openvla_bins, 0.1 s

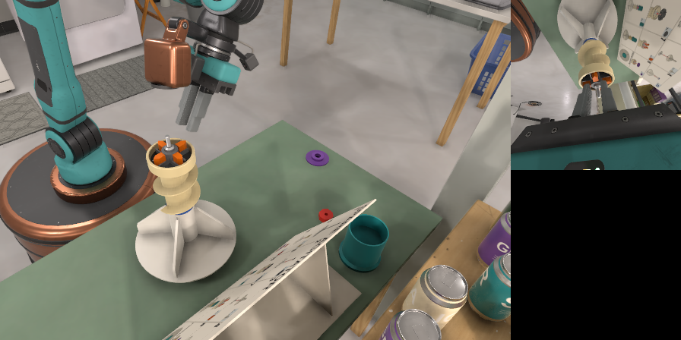R -119 -86 644, -37 88 31, 74 48 -47, 18. Base. Camera 724, 2 -72 -69

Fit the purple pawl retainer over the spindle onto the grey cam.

137 121 134 128 118 118 132 128 128 128
